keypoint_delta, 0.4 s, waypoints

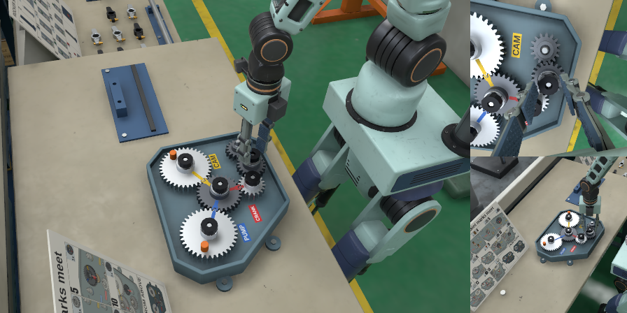R 90 726 652, 0 100 1, 71 0 70, 40. Base. Camera 828, 5 75 65, 100 -7 0

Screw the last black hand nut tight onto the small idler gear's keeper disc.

R500500500515500515483501484 B500500500
